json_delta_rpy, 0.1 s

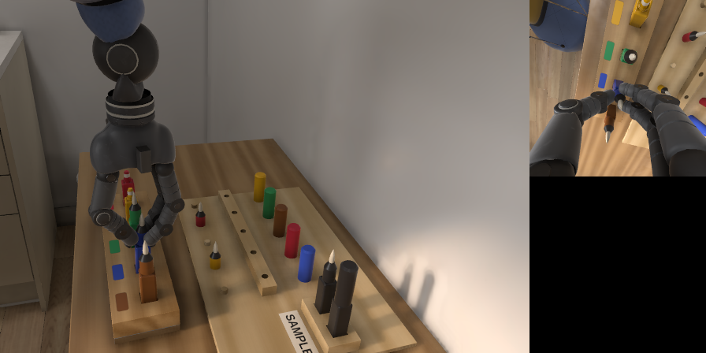R 611 -80 112, 0 0 -100, 89 45 0, 3, tips 0 -15 176, 15 11 176, -15 11 176. Camera 718 -651 517, 11 87 -47, 99 -9 6

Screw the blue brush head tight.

{"arm": {"grip": 0.00, "thumb": {"thumb_x": 0.0, "thumb_y": -5.8, "thumb_z": 1.0}, "index": {"index_x": 0.0, "index_y": 2.6, "index_z": -0.4}, "middle": {"middle_x": 0.0, "middle_y": 2.4, "middle_z": -0.4}}}
